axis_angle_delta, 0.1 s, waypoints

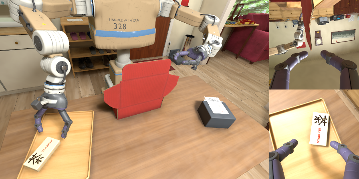R 548 -464 901, 38 -27 -88, -57 -82 0, 73, tips 0 -45 146, 0 44 147. L 515 61 1099, 21 -98 -5, 98 21 6, 28, tips 0 23 146, 0 -22 146. Base. Camera 908 -340 1353, -68 36 -64, 39 92 9

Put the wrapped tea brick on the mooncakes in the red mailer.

right position: 2.6 -3.6 -1.4; rotation: -0.37 -0.56 -0.74 1.5; gripper: 7.3; thumb: 0.0 0.0 0.0; index: 0.0 0.0 0.0
left position: 0.0 0.1 0.0; rotation: 0.54 -0.72 -0.44 0.4; gripper: 2.8; thumb: 0.0 0.0 0.0; index: 0.0 0.0 0.0
base: 0.0 0.0 0.0
